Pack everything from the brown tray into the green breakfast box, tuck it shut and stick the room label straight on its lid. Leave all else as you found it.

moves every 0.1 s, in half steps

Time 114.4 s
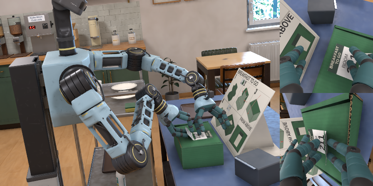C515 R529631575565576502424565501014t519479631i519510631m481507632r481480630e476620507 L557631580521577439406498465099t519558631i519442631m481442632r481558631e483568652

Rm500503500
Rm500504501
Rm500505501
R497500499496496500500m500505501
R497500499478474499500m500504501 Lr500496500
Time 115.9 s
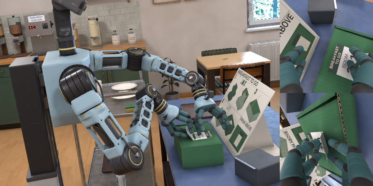C515 R529631575564577502425561525016t519479631i519511631m481509632r481480630e472622509 L557631579521577439406498465099t519558631i519442631m481442632r481558631e483568652

R500498500463456497500
R500498500466458498500
hold
hold
Rm500500501
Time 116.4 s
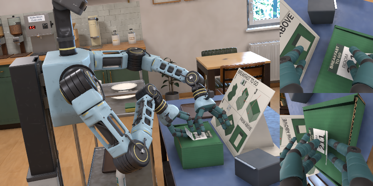C515 R529631575564577503424564497015t519479631i519510631m481508632r481480630e477619506 L557631580521577439406498465099t519558631i519442631m481442632r481558631e483567652

hold
R498500501496496500500m500501501
R498500501478474499500m500502500
R500500500462454498500
R500500500466460498500m500502499
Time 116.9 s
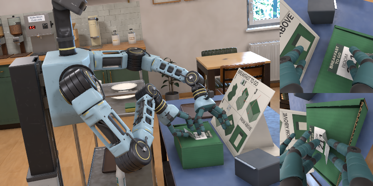C515 R529631576564576502426563479015t519479631i519510631m481510632r481480630e479617505 L557631580521577439406498465099t519558631i519442631m481442632r481558631e483568652

R499500498487484500500m500500499
R499500498516520501500m500499500
R500500500541548503500i500500501e465526519
R500500500556566503500
R500500500558568502500
